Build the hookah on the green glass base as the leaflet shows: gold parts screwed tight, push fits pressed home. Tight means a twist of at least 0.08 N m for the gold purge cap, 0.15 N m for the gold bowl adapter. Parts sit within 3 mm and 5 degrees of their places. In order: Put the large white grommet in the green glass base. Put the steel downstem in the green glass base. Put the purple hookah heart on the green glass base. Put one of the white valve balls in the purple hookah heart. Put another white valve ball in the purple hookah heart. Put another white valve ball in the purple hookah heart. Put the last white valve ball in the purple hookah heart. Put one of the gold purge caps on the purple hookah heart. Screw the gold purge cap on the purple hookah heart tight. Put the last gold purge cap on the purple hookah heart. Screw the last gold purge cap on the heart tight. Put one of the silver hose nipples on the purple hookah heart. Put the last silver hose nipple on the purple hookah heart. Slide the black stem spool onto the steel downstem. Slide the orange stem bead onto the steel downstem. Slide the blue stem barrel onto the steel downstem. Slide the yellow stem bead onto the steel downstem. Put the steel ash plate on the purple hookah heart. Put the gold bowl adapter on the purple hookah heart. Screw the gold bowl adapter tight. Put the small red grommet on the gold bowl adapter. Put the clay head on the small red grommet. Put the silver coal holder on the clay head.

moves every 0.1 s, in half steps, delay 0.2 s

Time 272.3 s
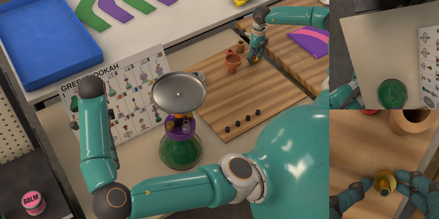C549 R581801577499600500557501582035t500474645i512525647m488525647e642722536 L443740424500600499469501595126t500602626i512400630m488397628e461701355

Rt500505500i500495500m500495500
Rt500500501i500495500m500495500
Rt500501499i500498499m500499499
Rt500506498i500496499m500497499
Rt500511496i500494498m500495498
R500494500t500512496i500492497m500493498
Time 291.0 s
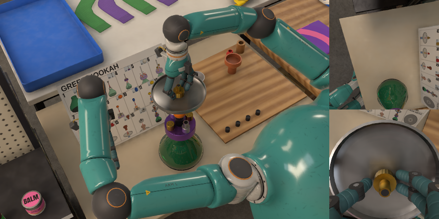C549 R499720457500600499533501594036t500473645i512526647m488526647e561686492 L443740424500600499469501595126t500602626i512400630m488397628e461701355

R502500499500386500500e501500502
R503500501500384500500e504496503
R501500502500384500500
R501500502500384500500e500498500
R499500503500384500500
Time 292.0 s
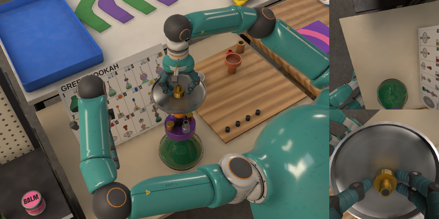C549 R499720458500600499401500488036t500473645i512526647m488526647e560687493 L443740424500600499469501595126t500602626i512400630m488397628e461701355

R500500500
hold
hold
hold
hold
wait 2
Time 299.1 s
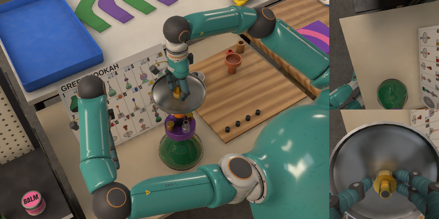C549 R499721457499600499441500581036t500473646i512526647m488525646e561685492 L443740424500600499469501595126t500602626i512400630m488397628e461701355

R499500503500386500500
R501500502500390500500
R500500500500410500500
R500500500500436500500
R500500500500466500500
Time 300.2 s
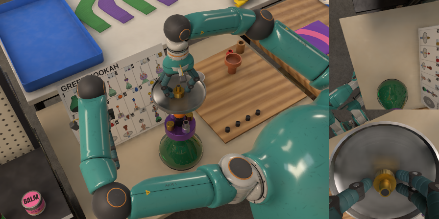C549 R499721458500600499402499479034t500474646i512525647m488525646e560688493 L443740424500600499469501595126t500602626i512400630m488397628e461701355

Rt500501500i500495500m500496500
R498502501t500501500i500499500m500499500
R498502501502506499500t500509497i500493498m500494498
R500504500502526499500t500518493i500488495m500489496
R500502500500552500500t500523491i500484494m500485495e507488501
R500502500500582500500t500521491
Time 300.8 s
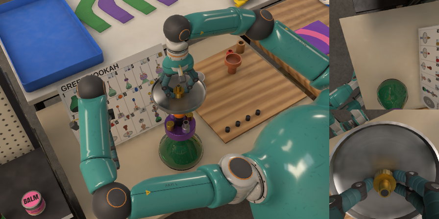C549 R499721458500600500401500483027t500477645i512521647m488521646e560688493 L443740424500600499469501595126t500602626i512400630m488397628e461701355

R500502500500604500500i500484494
R499502498500614500500
R499504498500614500500
R498504501500614500500
R498504501500614500500e510480494
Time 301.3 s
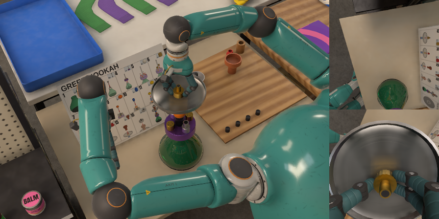C549 R499721457500600500430500571024t500479645i512520646m488520646e562684492 L443740424500600499469501595126t500602626i512400630m488397628e461701355

R497504499500616500500
R497506499500616500500
R498506501500614500500
R498506501500614500500
R498508501498616501500
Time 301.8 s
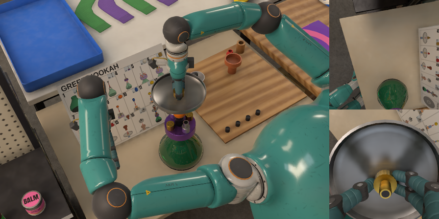C549 R499722457500600500529500596024t500479645i512520646m488520646e564679490 L443740424500600499469501595126t500602626i512400630m488397628e461701355

R498508501498614501500e511478491
R498508501500614500500
R498510501500614500500
R499510503500614500500
R499510503499608498500
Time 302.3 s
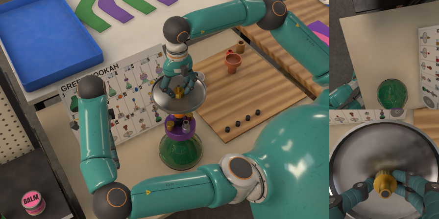C549 R498722457499600500598501519024t500479645i512520646m488520646e567673487 L443740424500600499469501595126t500602626i512400630m488397628e461701355

R498510501499590498500e499504503
R498512501500564500500e494516515
R500512500500534500500e495514512
R500510500500512500500
hold
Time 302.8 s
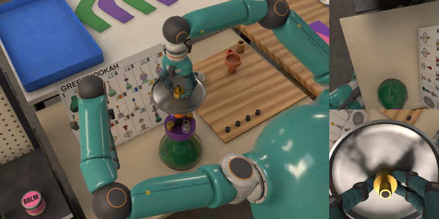C549 R498722458500600499588500453024t500479644i512520646m488520646e567673487 L443740424500600499469501595126t500602626i512400630m488397628e461701355

hold
R498510501500522500500
R498512501500544500500
R500512500500550500500
R500512500502546499500e496508505
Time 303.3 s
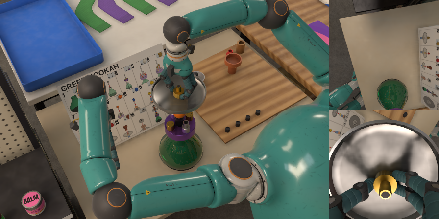C549 R498722458499600499581500441024t500479644i512520645m488520646e567673487 L443740424500600499469501595126t500602626i512400630m488397628e461701355

R498512501501530497500e492514507
Rt500520492i500486496m500485495
R497512499500504500500
hold
hold
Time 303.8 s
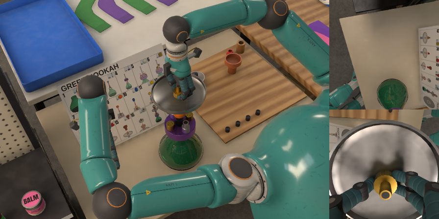C549 R498722458500600499563500422024t500479644i512519645m488521646e567674488 L443740424500600499469501595126t500602626i512400630m488397628e461701355

R500512500500522500500
R500512500500544500500
R498514501502552499500
R497514499502548499500e495508503
R497514499500530500500e491514509
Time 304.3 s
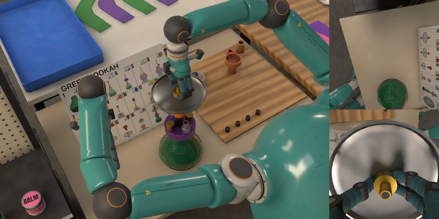C549 R499722458499600500541500409024t500479644i512519645m488521646e568672487 L443740424500600499469501595126t500602626i512400630m488397628e461701355

R498514501499512498500
hold
hold
R498508501t500518493i500487496m500485495
R500504500t500508498i500494499m500493499
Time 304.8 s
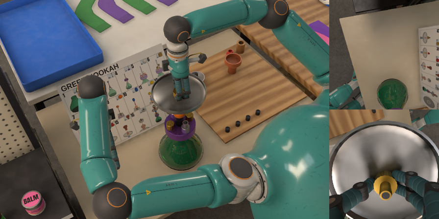C549 R499722458500600499528500404024t500479644i512519645m488521646e567673488 L443740424500600499469501595126t500602626i512400630m488397628e461701355

Rt500499500i500501500m500501500
Rt500498500i500502500m500502500
R498504501t500498500i500503500m500503500
Rt500498500
R500500500t500499500i500501500m500501500
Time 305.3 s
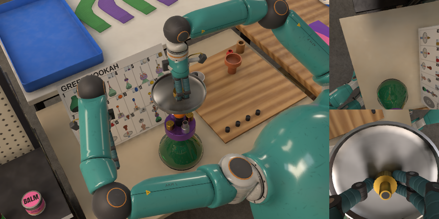C549 R499722458500600499528500404029t500477645i512522646m488524646e567673488 L443740424500600499469501595126t500602626i512400630m488397628e461701355

R500476500i500499500
R501450502i500499500
R505432513m500499500
R512432530t500499500i500501500
R523450558i500502500m500500501
R533474584t500498501
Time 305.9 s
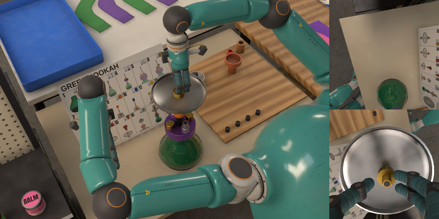C549 R499711460500600499528499404030t500476645i512522646m488524646e568670485 L443740424500600499469501595126t500602626i512400630m488397628e461701355

R538498600i500502501
R539512602
R539522602
R537528599m500501500
R537534599
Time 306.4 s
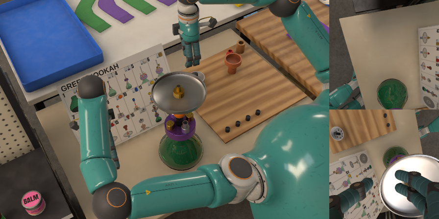C549 R510708487500600500528500404034t500474646i512525647m488524647e581671502 L443740424500600499469501595126t500602626i512400630m488397628e461701355

R537538596
R537540596e550520548
R536542594
R534546593
R534550593
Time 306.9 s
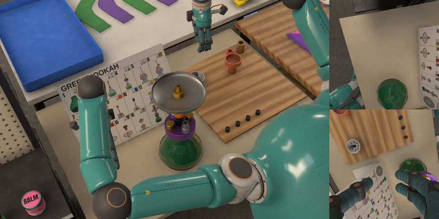C549 R519717510500600500528500404034t500474646i512525647m488525647e594677516 L443740424500600499469501595126t500602626i512400630m488397628e461701355

R534552591
R535554588
R535556588
R534558586501500502500
R534562586
